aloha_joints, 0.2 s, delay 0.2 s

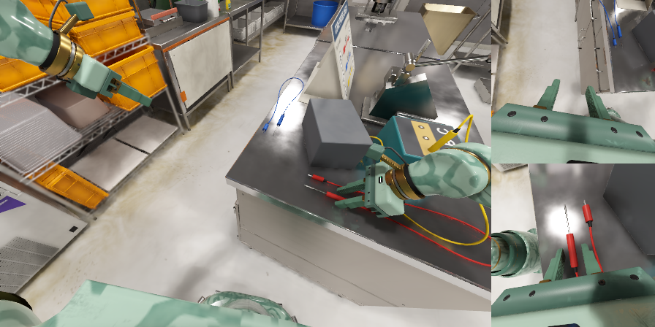R joints 68 69 -68 127 -114 71 -42, 425 -199 15, 13 48 -87, 97 -26 0, 32. L joints 90 79 -60 119 -114 84 -14, 513 326 196, 52 -30 -80, -50 -87 0, 50. Torso joints 250. Base. Camera 178 12 427, 61 10 -79, 16 -99 0
[1.566, 1.381, -1.047, 2.075, -1.982, 1.468, -0.245, 0.45, 1.179, 1.198, -1.191, 2.211, -1.997, 1.246, -0.728, 0.30, 0.250, 0.000, 0.000, 0.000]

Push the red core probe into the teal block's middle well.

[1.566, 1.381, -1.047, 2.075, -1.982, 1.468, -0.245, 0.45, 1.178, 1.196, -1.192, 2.214, -2.001, 1.245, -0.723, 0.00, 0.250, 0.000, 0.000, 0.000]
